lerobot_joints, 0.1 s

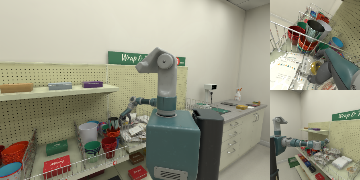R joints 107 95 -110 75 122 -73 -54, 400 -551 152, -13 12 -98, 86 51 -5, 63, tips 16 9 124, 24 85 126, 6 89 125, -10 41 60, -21 40 54. Torso joints 728. Camera 49 501 616, 24 -96 -14, -97 -24 0
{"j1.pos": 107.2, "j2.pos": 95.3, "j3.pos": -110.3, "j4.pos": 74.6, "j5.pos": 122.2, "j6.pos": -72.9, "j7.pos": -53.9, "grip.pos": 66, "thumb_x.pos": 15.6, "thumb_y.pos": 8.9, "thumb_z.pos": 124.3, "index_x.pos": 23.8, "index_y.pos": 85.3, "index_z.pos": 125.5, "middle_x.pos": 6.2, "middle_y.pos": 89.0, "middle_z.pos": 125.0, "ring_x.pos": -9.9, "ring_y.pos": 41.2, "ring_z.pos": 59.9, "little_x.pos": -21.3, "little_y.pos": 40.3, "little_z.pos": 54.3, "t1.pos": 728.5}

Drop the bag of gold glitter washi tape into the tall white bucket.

{"j1.pos": 108.6, "j2.pos": 100.4, "j3.pos": -107.9, "j4.pos": 83.0, "j5.pos": 117.7, "j6.pos": -73.0, "j7.pos": -49.5, "grip.pos": 50, "thumb_x.pos": 15.4, "thumb_y.pos": 13.2, "thumb_z.pos": 124.2, "index_x.pos": 23.8, "index_y.pos": 83.9, "index_z.pos": 125.5, "middle_x.pos": 6.2, "middle_y.pos": 84.0, "middle_z.pos": 125.0, "ring_x.pos": -10.0, "ring_y.pos": 41.3, "ring_z.pos": 59.5, "little_x.pos": -20.9, "little_y.pos": 40.3, "little_z.pos": 54.3, "t1.pos": 728.3}
